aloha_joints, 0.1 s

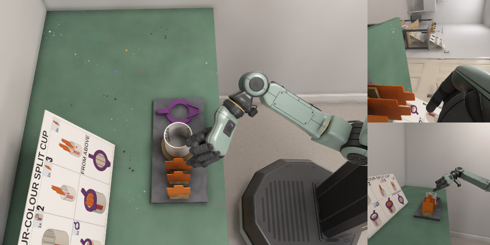R joints 25 -5 114 64 -82 -123, 549 16 185, 79 14 -59, -3 98 18, 26, tips 19 25 149, 20 88 150, 8 52 90, -14 48 80. Torso joints 784. Camera 548 398 1181, 2 -43 -90, -100 -3 -1
[0.430, -0.096, 1.996, 1.122, -1.437, -2.154, 0.23, 0.019, 0.025, 0.149, 0.020, 0.088, 0.150, 0.008, 0.052, 0.090, -0.014, 0.048, 0.080, 0.784]

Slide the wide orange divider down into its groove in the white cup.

[0.427, -0.092, 1.977, 1.123, -1.428, -2.166, 0.17, 0.019, 0.031, 0.149, 0.020, 0.084, 0.150, 0.008, 0.052, 0.091, -0.014, 0.048, 0.080, 0.784]
